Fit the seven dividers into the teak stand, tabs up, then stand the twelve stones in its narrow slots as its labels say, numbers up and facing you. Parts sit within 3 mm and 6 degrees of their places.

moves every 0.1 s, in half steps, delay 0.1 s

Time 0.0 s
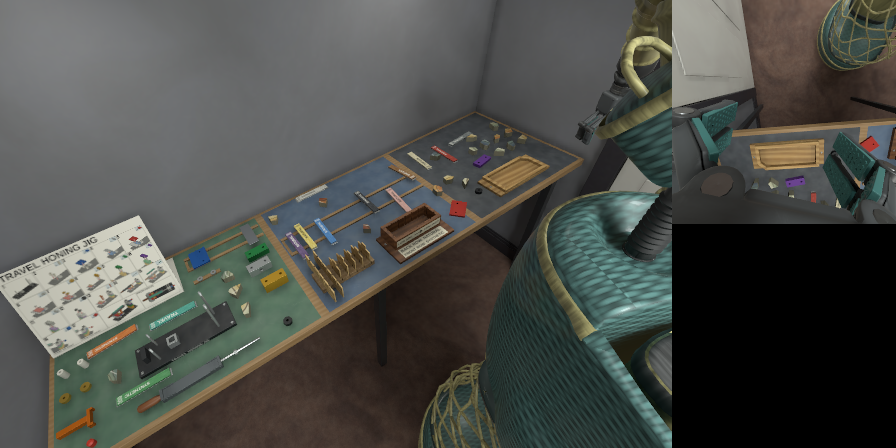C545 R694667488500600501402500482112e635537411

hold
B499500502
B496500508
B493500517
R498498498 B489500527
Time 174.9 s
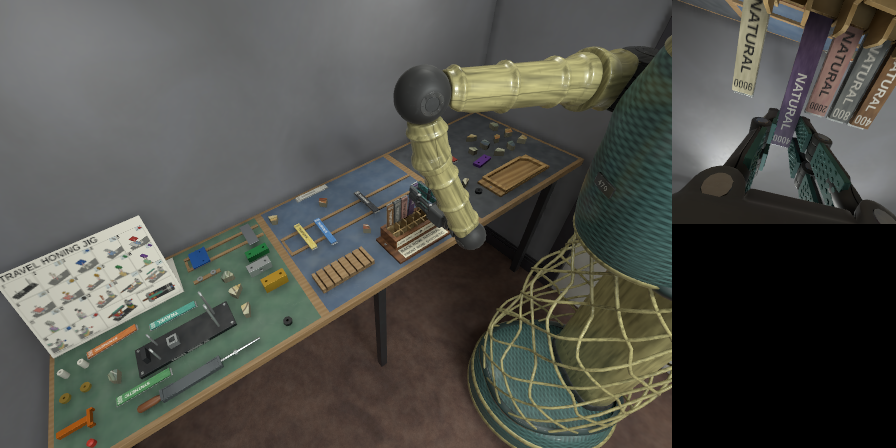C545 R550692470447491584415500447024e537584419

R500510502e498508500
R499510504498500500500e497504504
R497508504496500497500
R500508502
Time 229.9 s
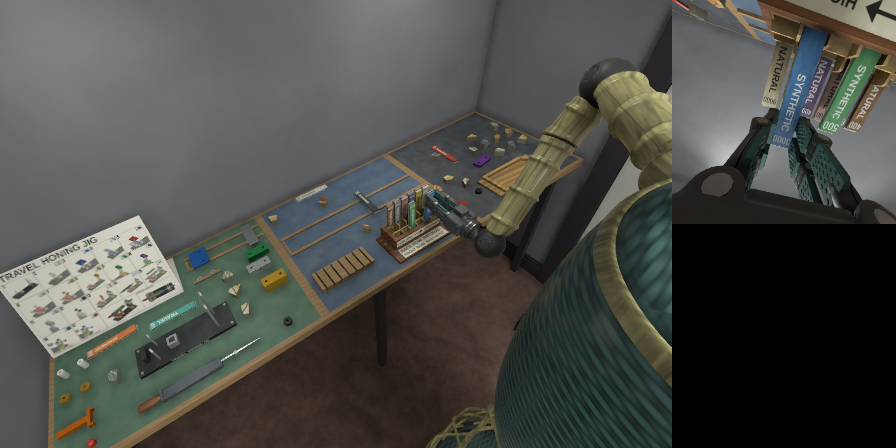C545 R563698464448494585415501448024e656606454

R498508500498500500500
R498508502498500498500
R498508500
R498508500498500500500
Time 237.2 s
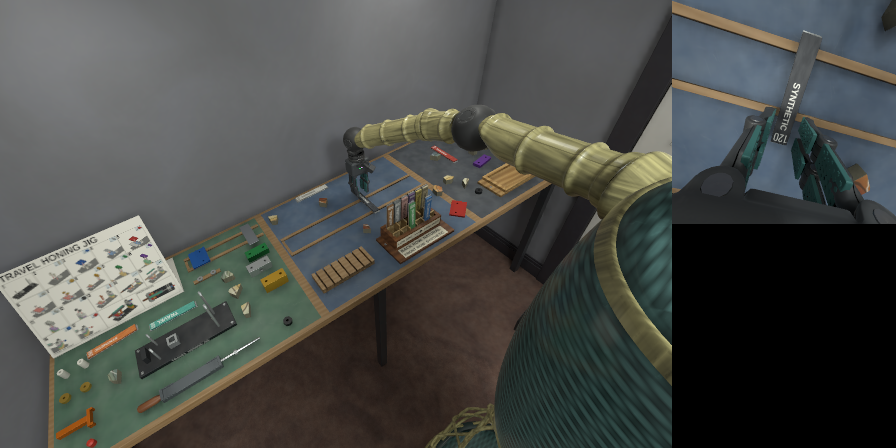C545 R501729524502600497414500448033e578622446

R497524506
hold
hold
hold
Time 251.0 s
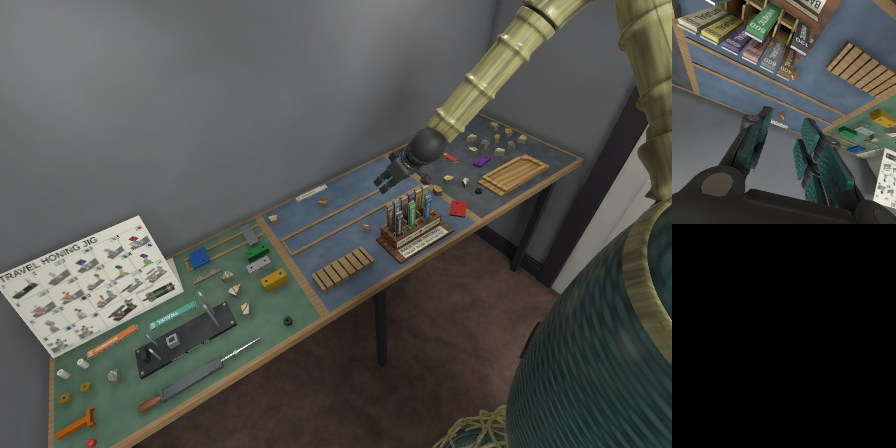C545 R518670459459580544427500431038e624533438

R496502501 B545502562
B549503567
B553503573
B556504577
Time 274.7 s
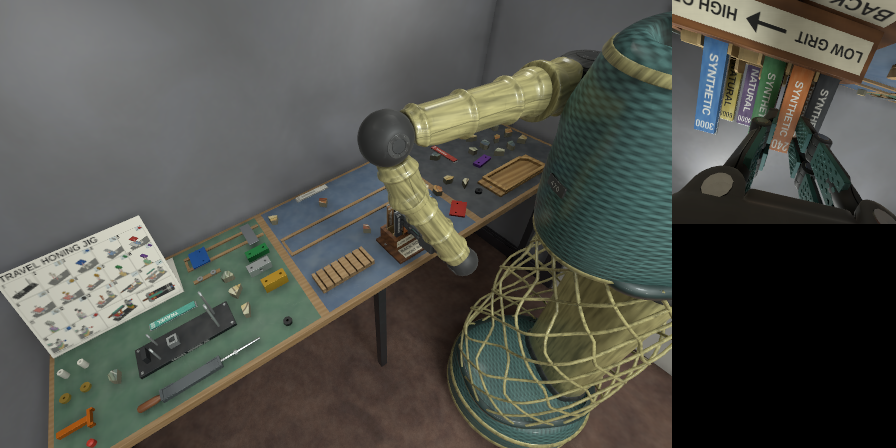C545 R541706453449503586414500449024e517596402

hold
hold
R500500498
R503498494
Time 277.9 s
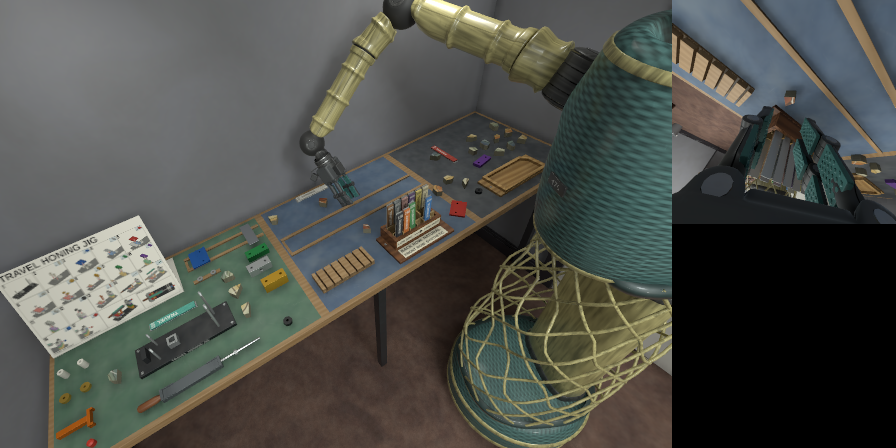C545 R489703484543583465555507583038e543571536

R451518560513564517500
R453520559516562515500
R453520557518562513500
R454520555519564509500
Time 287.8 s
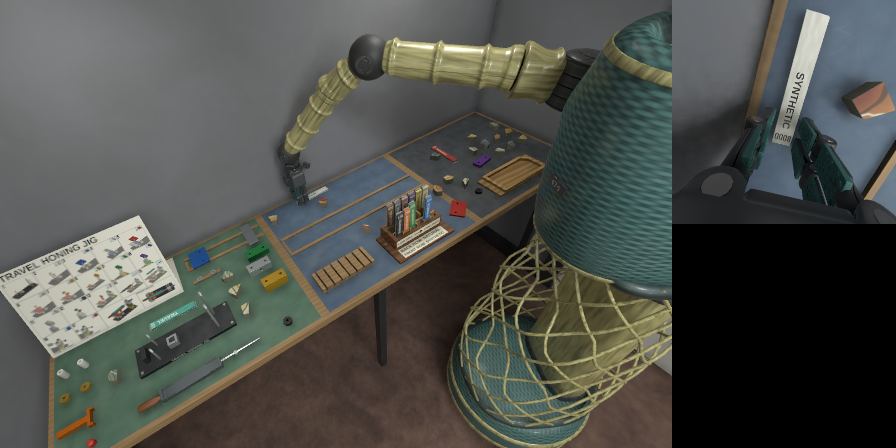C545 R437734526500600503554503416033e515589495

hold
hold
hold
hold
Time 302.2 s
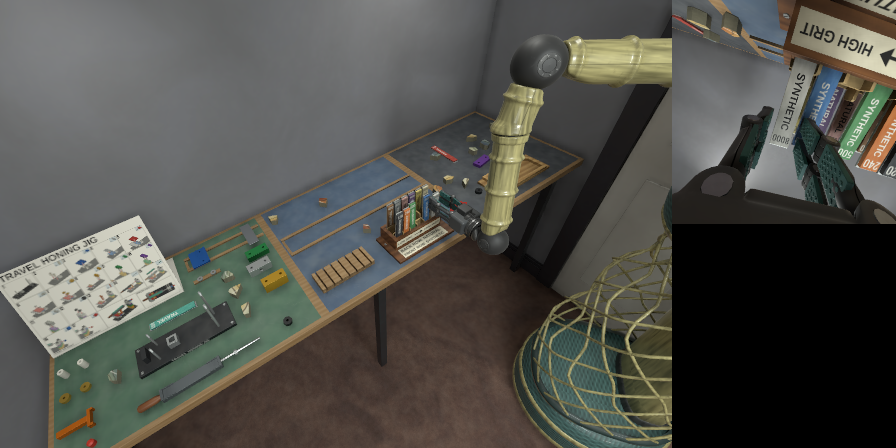C545 R568704470450501586414501450038e609587451

R506500491
R516500480498500500500
R526500480496500497500
R546502514485500491500
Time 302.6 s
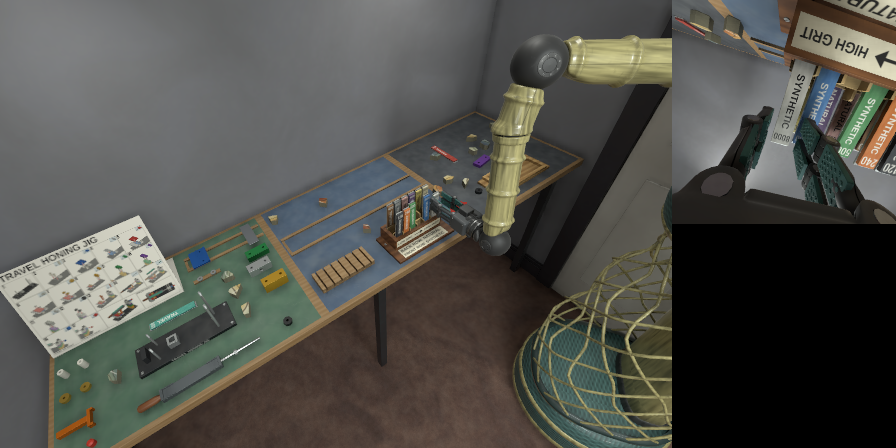C545 R570704468450502586414500450038e609587451

R565506558472500485500
R565510593463500479500
R556514610461502477500
R542514617461502479500
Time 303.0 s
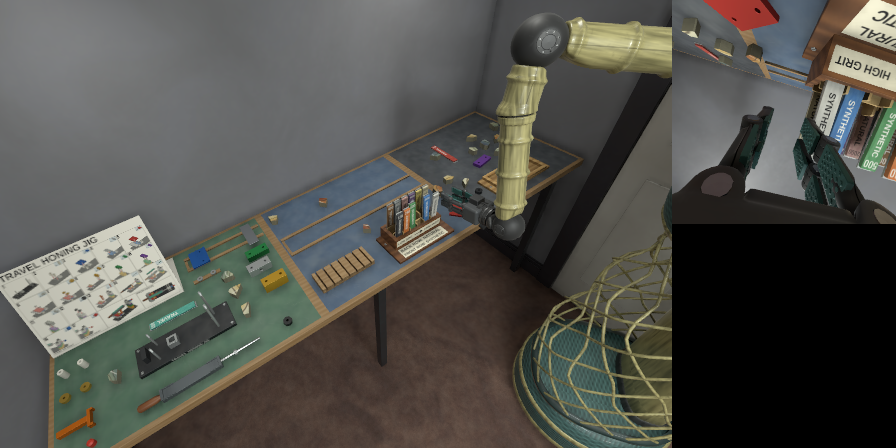C545 R581705477451522584414501449038e612578465

R531516619463500479500e565438648
R523516620463500479500
R519518623465500480500
R513516622465500480500
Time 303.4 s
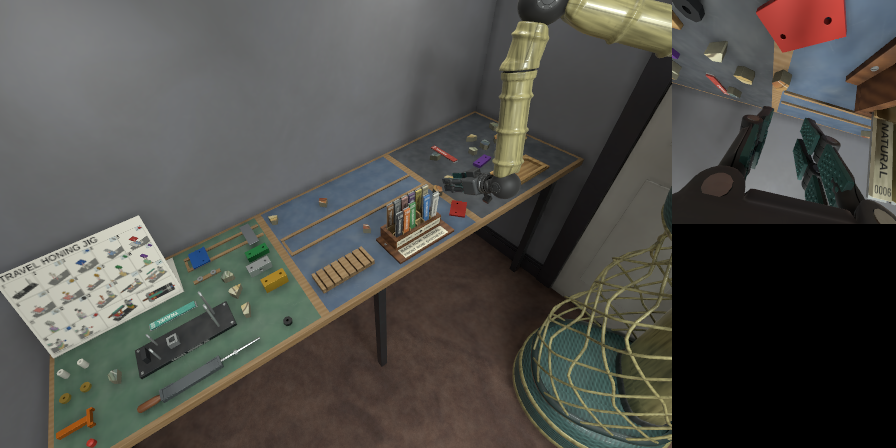C545 R588709503457552574414500450038e624565495

R511516620465500480500
R511516618465500480500
R513516618465500480500e579472581
R513516620465500480500
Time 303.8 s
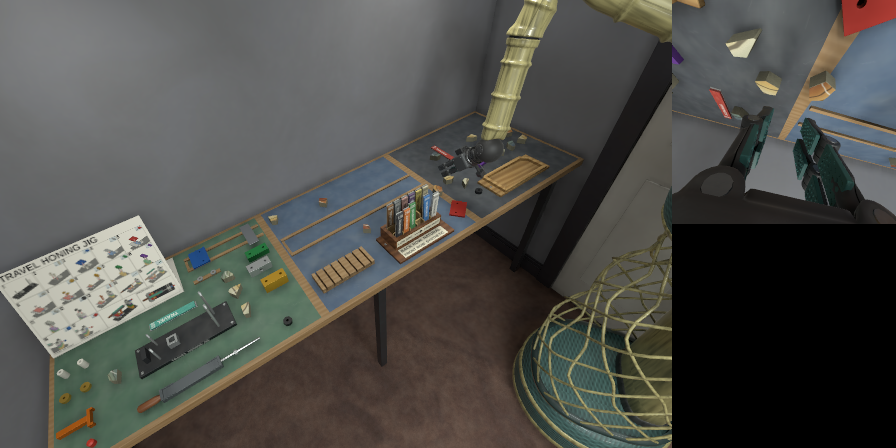C545 R591713529467574558413501450038e642556518

R514516612467500480500
R508508579476500488500
R505502541485500493500
R505500527491500494500e483494479
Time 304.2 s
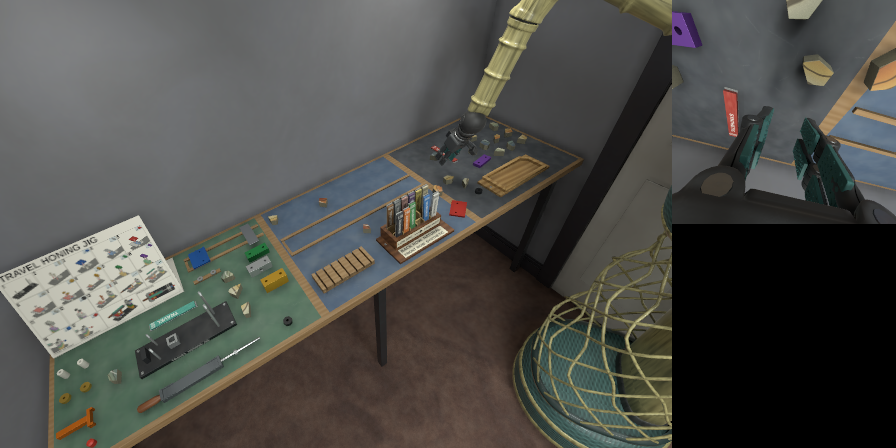C545 R594717553478589539414501450038e649552525

R505502527491500494500e473498469
R505504527491500494500e465500459
R505504527493502495500e460504452
R501502529494500497500e488508490
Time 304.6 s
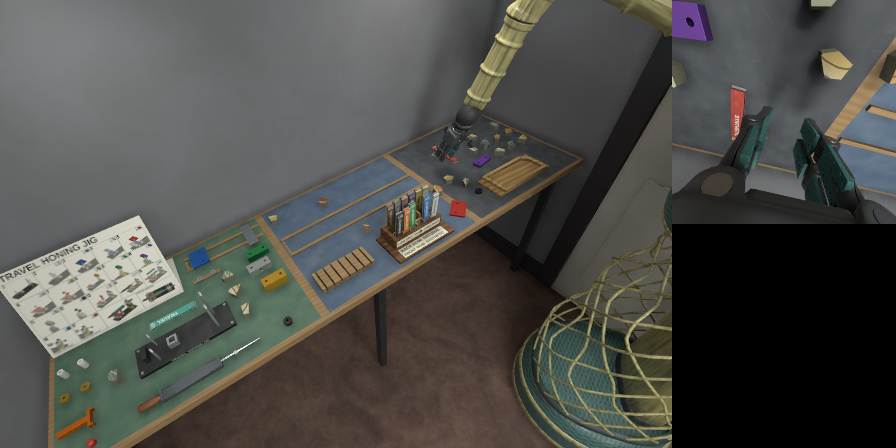C545 R595717559482593532414500450038e645552519

R501500529492500497500e541512556
R506502536491500494500e585520607
R511506543489500494500e594532610
R509506542487500494500e585540594
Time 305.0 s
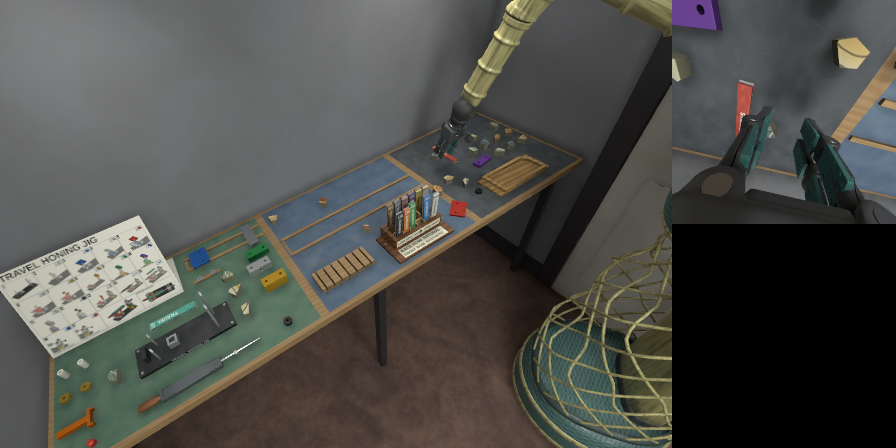C545 R595718565485595527413501450038e651554528

R505504538487500494500e572538574
R506500536489500494500e560538560
R509502540487500492500e561546558
R513508561482500489500e575568568
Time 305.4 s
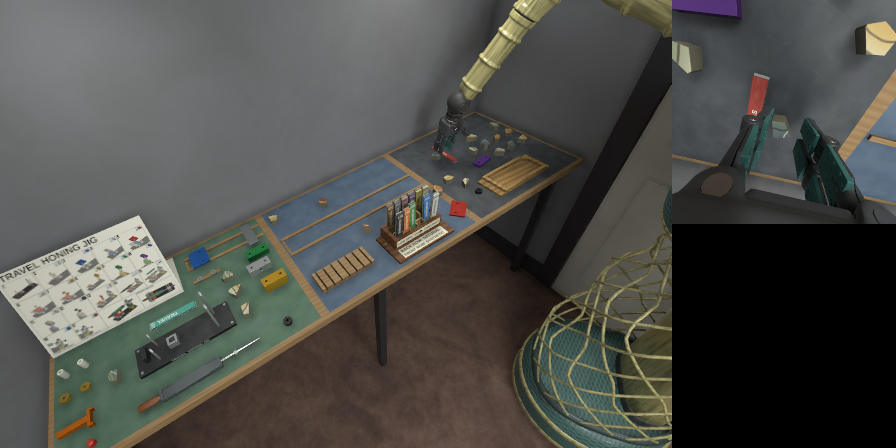C545 R597719574490598518413500450038e667562545

R518514580476500488500e577588569
R520512573477500490500
R514506549485498493500
R506498521492498497500
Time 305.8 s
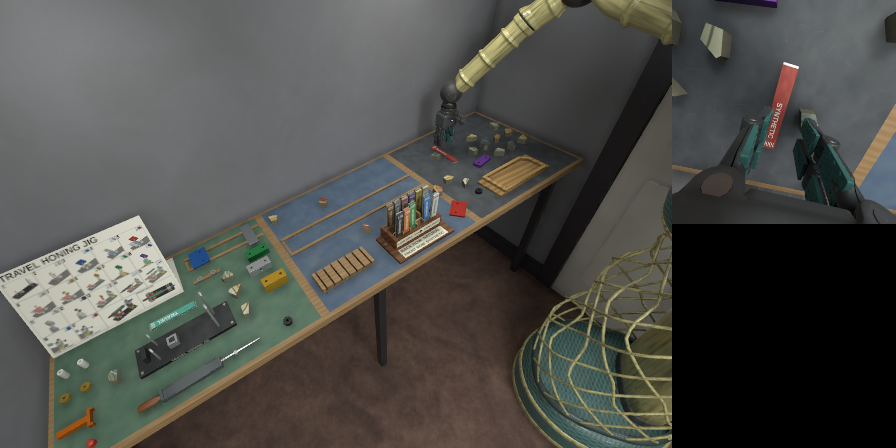C545 R600722589499600502413500450038e681578558

R502496502498500498500
hold
hold
hold
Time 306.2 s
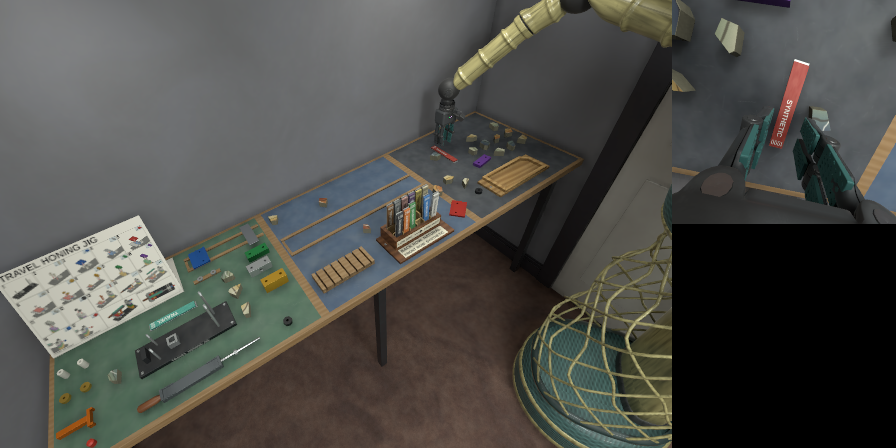C545 R601721592501600498413500450038e682582559

R504502503
hold
R502504502
hold
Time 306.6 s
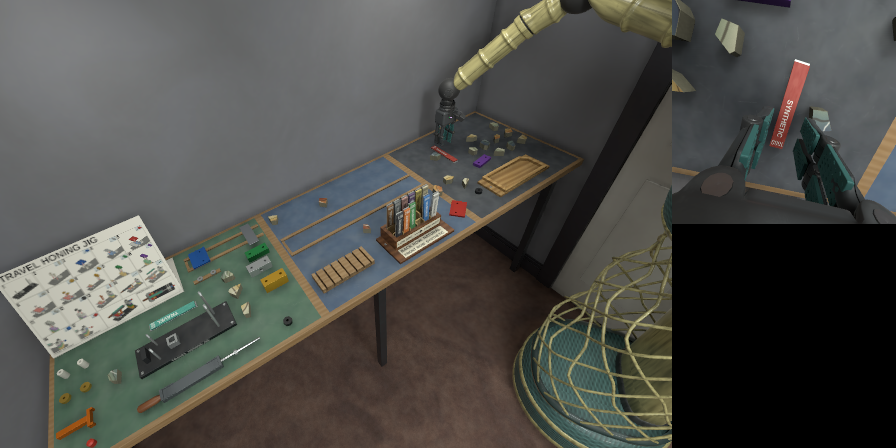C545 R602722592501600498413500450038e683582559

hold
hold
R502500500
R500502502500500500495
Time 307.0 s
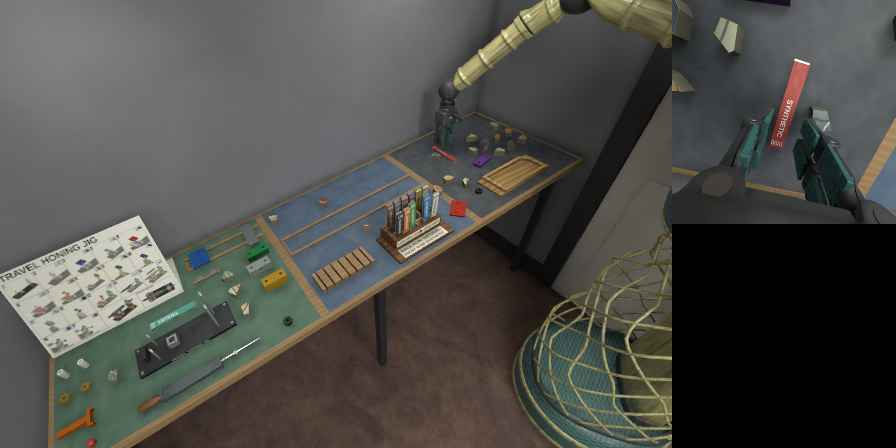C545 R601722592501600498413500450038e682582559

R494510509
R487520518
R478538531
R475552538
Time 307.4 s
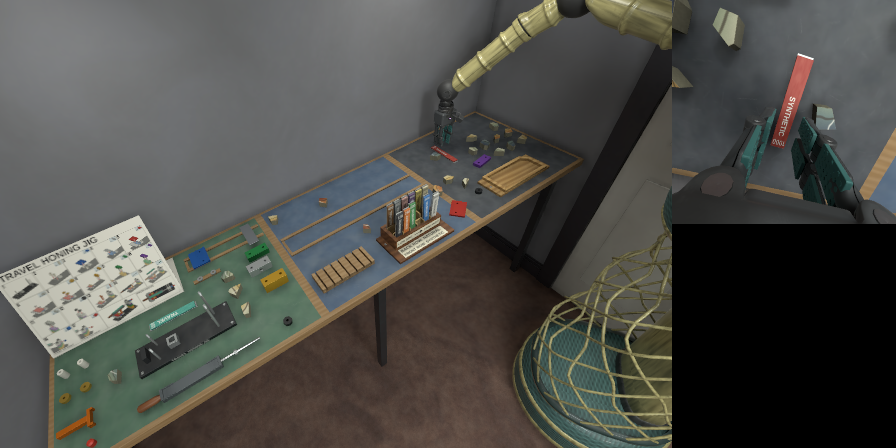C545 R600724594501600498413500450033e681586559

R483552529498500498500
R492538513
R498518502
hold
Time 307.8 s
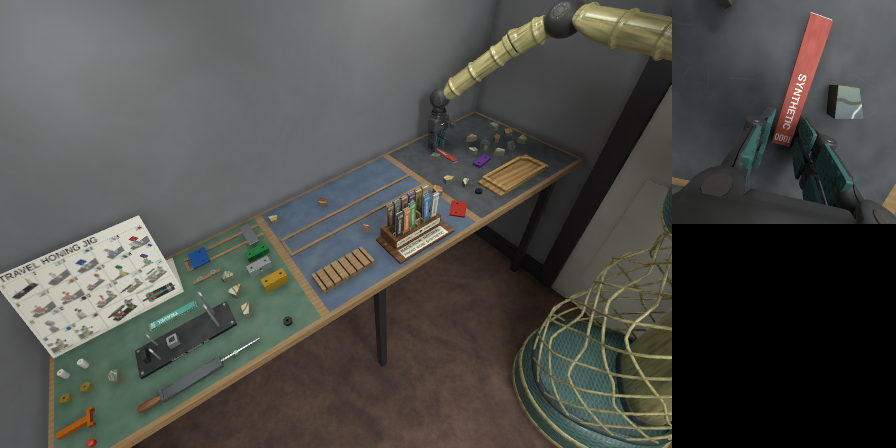C545 R596735600503600497414501450033e676599558

hold
hold
hold
R499498496
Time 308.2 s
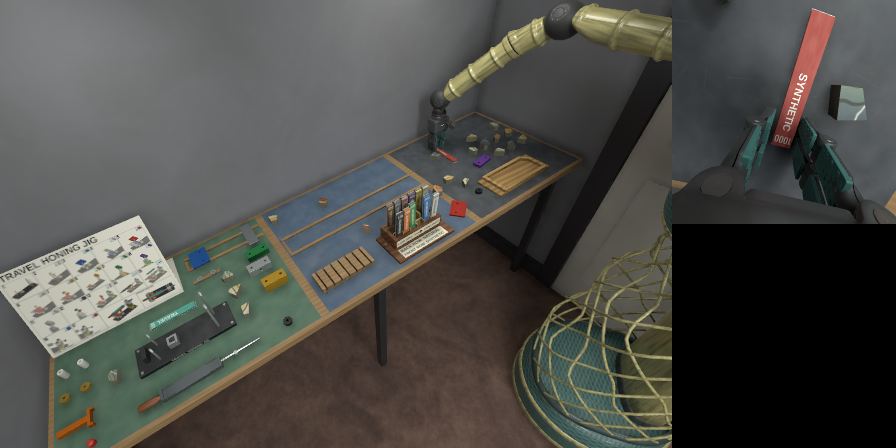C545 R596735600502600497414501450033e676600557

R497494493
hold
hold
R500500500
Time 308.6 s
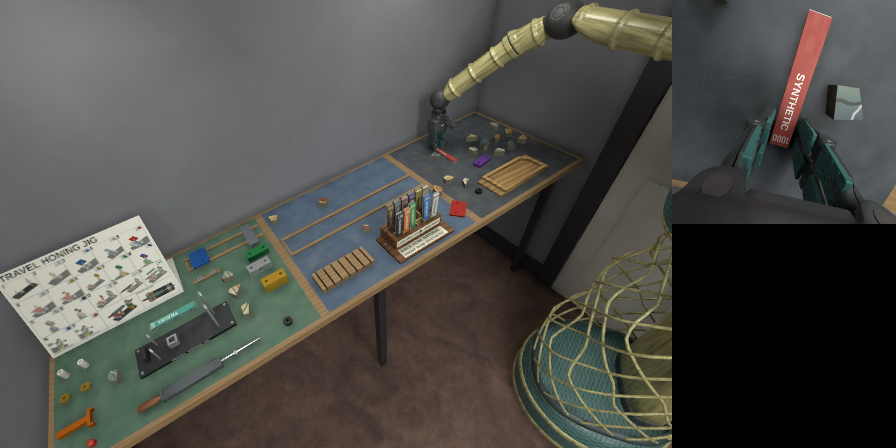C545 R596735600502600497414501450033e676599557

Re496494497
hold
hold
R500498498502500500483
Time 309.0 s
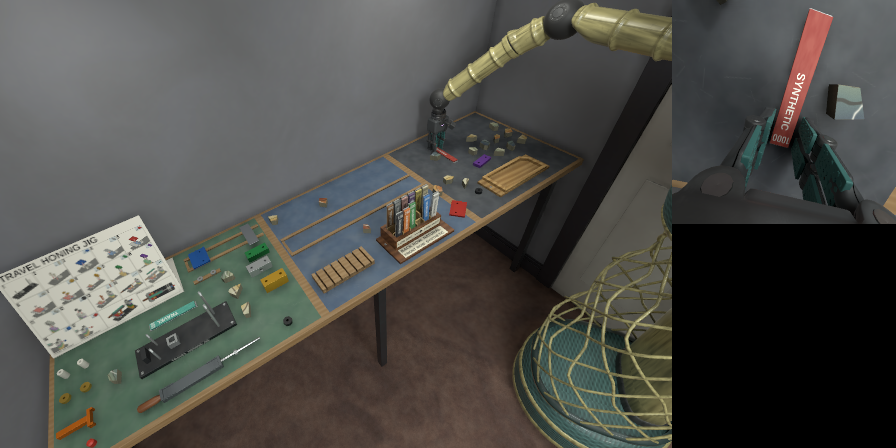C545 R596735600502600497414500450033e675599557

hold
hold
hold
R500490498
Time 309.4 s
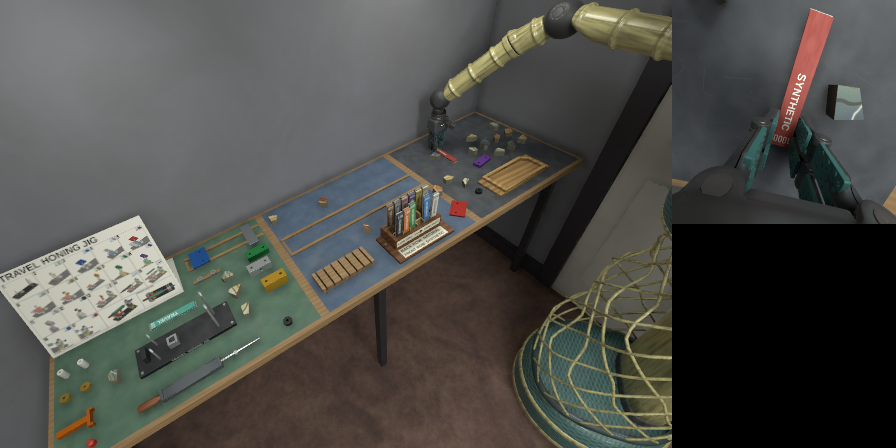C545 R596735600502600498414501450024e675599557

R500470498
R497444491502500500490e510450502
R493418472508498499500e499416494
R482416442521498498500
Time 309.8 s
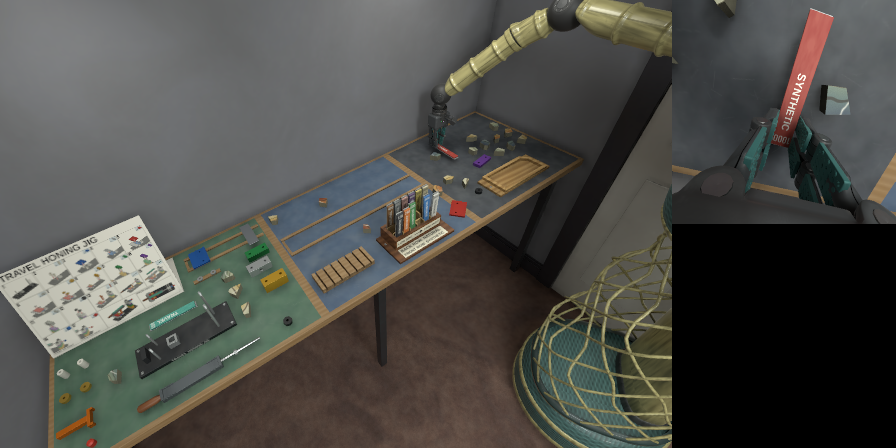C545 R596727599501600500414501450024e677593558

R474432408533498496500
R469450387540498495500e427396430
R469454381541496495500e440422436
R472456383541494497500e441438435
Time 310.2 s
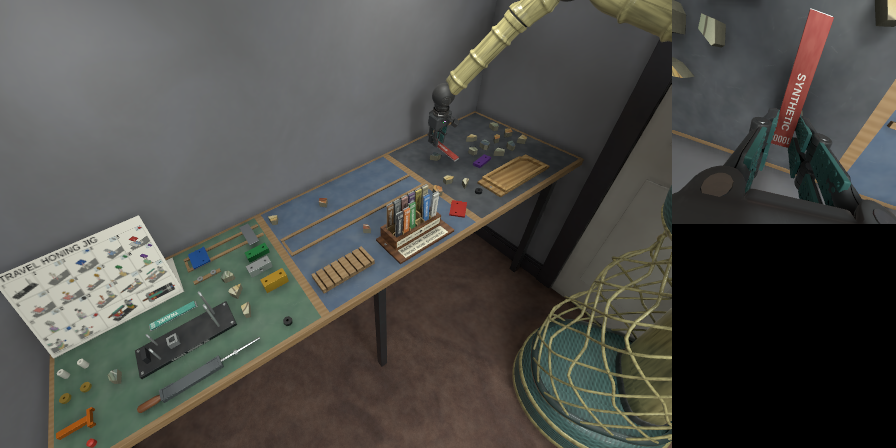C545 R590714579503597524415515450024e667569548

R474456386539492499500e424436413
R476456384535492500500e414434393
R475454378532492504500e419438386
R479452376530492505500e429446386
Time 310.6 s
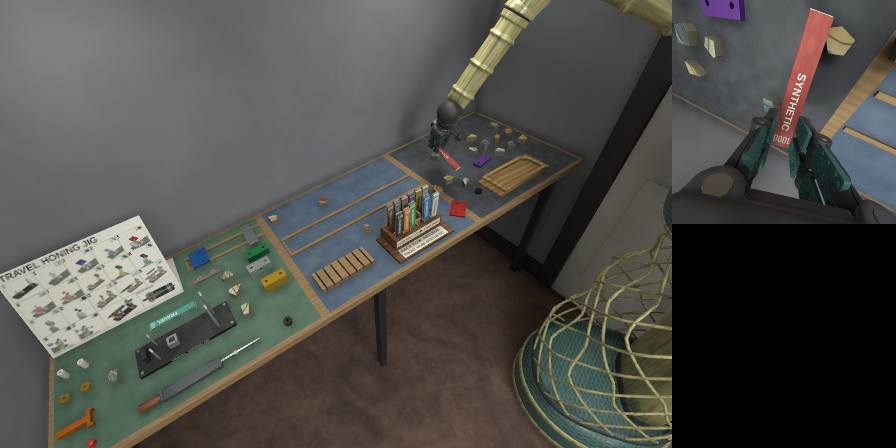C545 R585704555500586551418529451024e652555529

R485452379527492507500e439454389
R486452384525492507500
R486456384523492508500
R487454380523492510500
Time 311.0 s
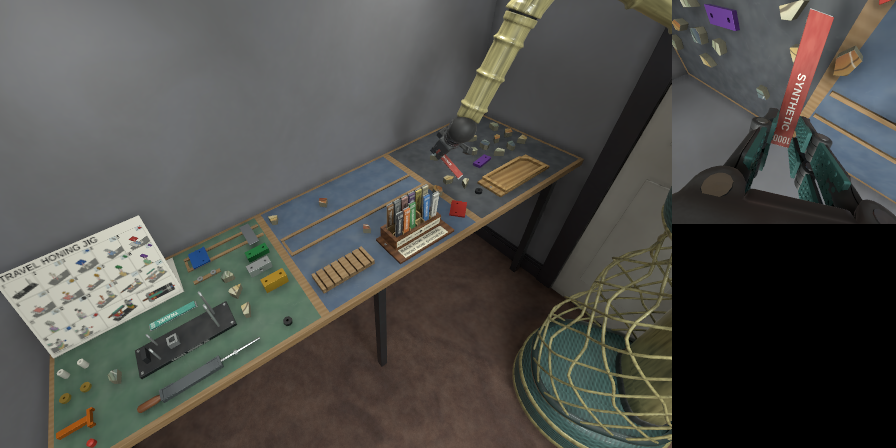C545 R582694529491574567419534452024e639544505

R489454378521492510500
R489454378520492512500
R489458382520490516500e474486408
R480462383521490518500e473500414
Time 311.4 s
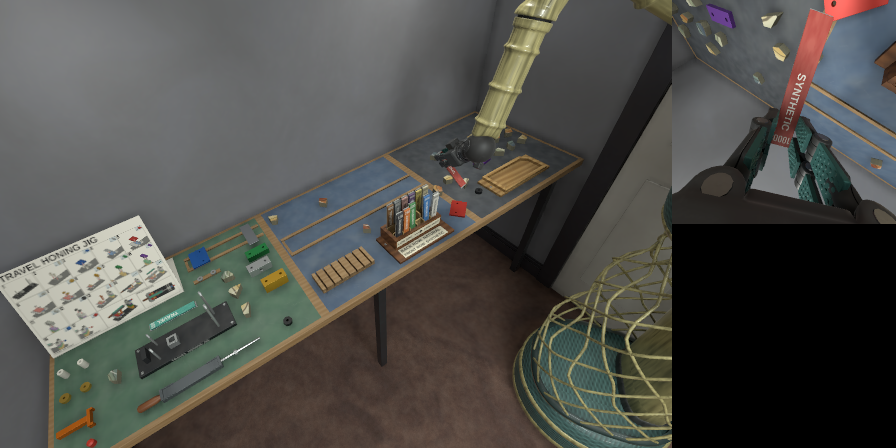C545 R579684503480561577419534452024e631537482

R474468382522490522500e467510399
R463478380523490529500e463532412
R450492383522488538500e456570462
R435508397522490547500e448594462
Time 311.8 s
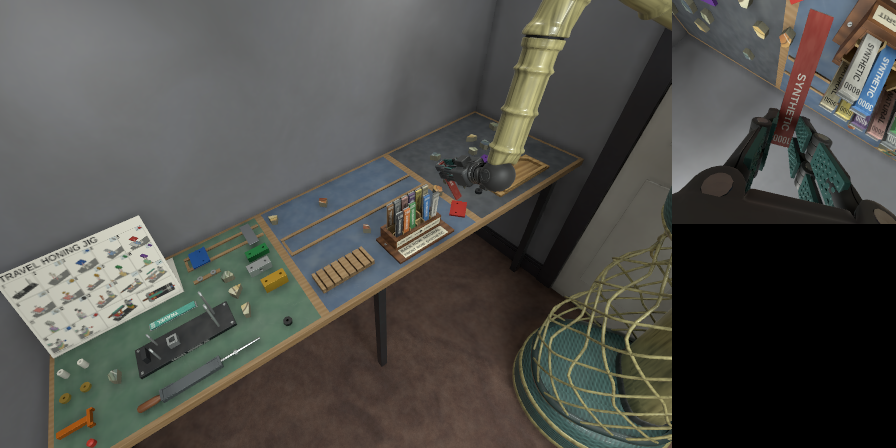C545 R573677477464542583417526450024e625539462

R424524415523492555500e443610421
R429532432525492553500e448618416
R451530459529494542500e458622460
R474528485529496530500e469614501
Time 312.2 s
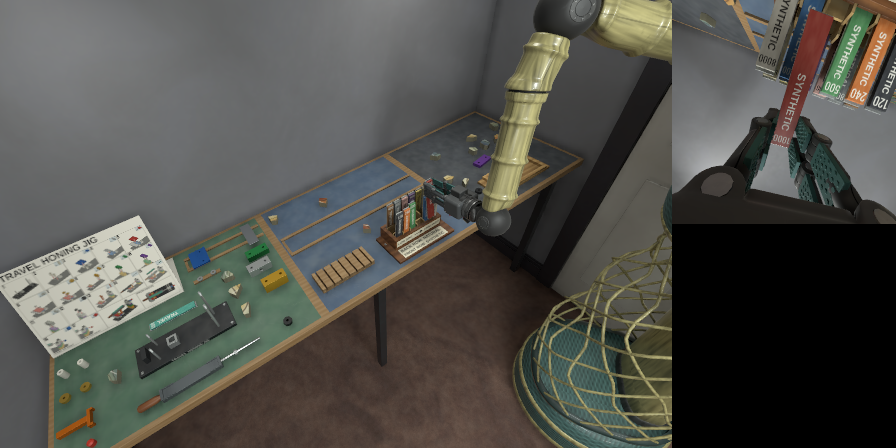C545 R558682459449511585415503448024e614561450

R493532505523498518500e480594511
R501526506516500511500e488562500
R500512500
hold
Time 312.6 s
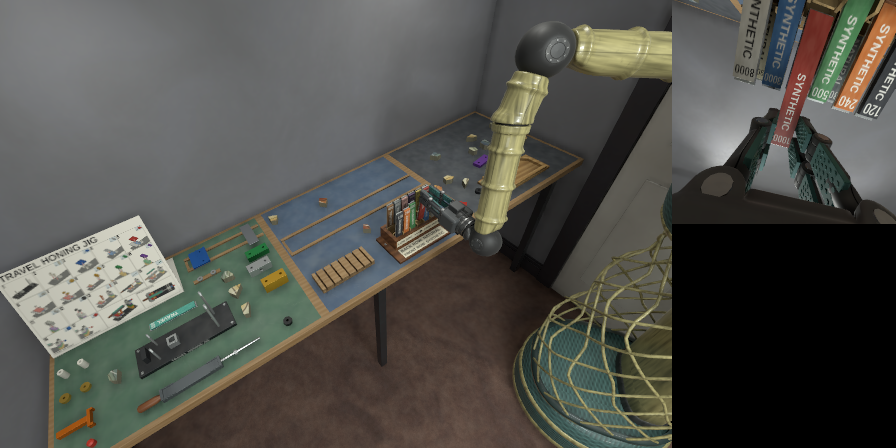C545 R557688459448491585415500448024e609580449

hold
hold
hold
R500500498
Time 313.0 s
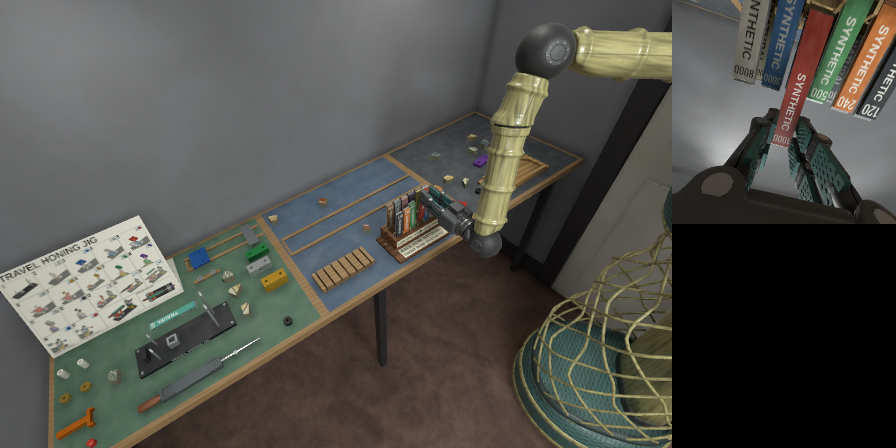C545 R556688459448491585415500448024e609581449

R500500498
hold
R501500504
hold
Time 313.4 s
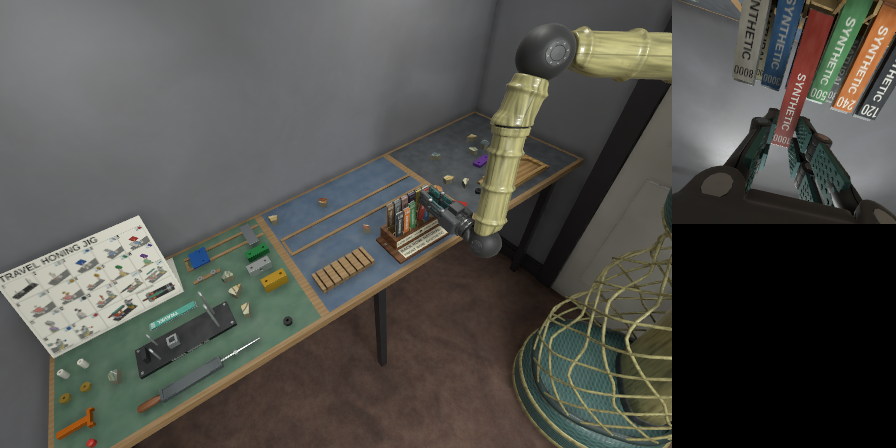C545 R556688459448491585415500448024e609581449

hold
hold
R500502498
R500508498
